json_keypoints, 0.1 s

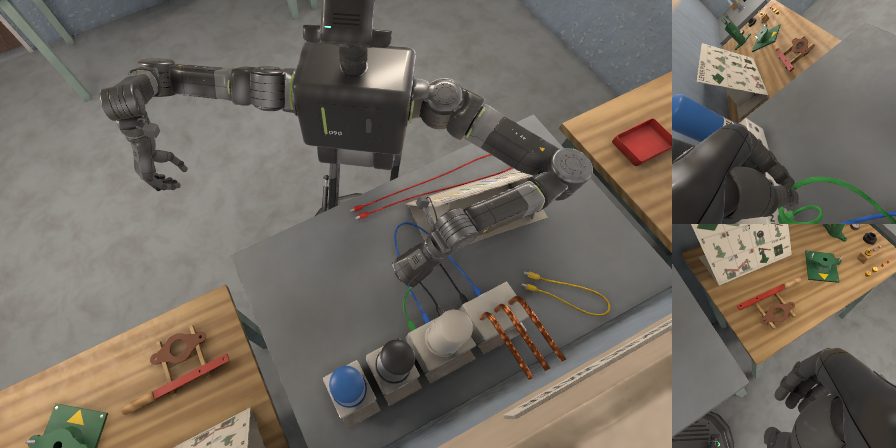R 276 -409 1203, -22 42 -88, 84 -38 -39, 28, tips 15 25 124, 21 69 125, 4 68 125, -12 69 122, -28 71 110. L 394 191 1052, -3 4 -100, -60 80 5, 0, tips 14 -41 126, 16 -55 127, 6 -45 63, -10 -43 56, -22 -41 51. Base. Camera 740 132 2089, -40 -13 -91, -17 98 -6
{"right": {"points": [302.6, -459.8, 1308.3, 256.2, -400.0, 1212.1, 296.4, -418.3, 1193.4], "thumb": [14.6, 25.3, 124.4], "index": [20.8, 68.5, 125.2], "middle": [3.7, 68.0, 125.3], "ring": [-12.5, 69.1, 121.7], "little": [-28.0, 70.9, 109.5]}, "left": {"points": [396.6, 186.6, 1171.6, 387.5, 199.3, 1052.2, 399.6, 183.3, 1051.2], "thumb": [14.1, -40.7, 125.8], "index": [16.1, -55.4, 126.6], "middle": [6.2, -44.8, 62.8], "ring": [-10.4, -42.7, 55.9], "little": [-21.9, -41.5, 50.7]}, "base": [0.0, 0.0, 0.000]}

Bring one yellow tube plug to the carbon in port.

{"right": {"points": [302.4, -459.8, 1308.3, 256.1, -400.0, 1212.1, 296.4, -418.4, 1193.3], "thumb": [14.6, 25.4, 124.4], "index": [20.8, 68.9, 125.2], "middle": [3.7, 68.0, 125.4], "ring": [-12.4, 69.2, 121.6], "little": [-28.0, 71.1, 109.5]}, "left": {"points": [402.7, 170.6, 1175.2, 391.8, 180.7, 1055.7, 406.2, 167.0, 1054.9], "thumb": [20.9, -89.4, 97.2], "index": [26.6, -7.7, 94.3], "middle": [6.2, -44.6, 62.5], "ring": [-10.6, -42.9, 55.8], "little": [-21.4, -41.1, 51.2]}, "base": [0.2, 0.0, 0.000]}
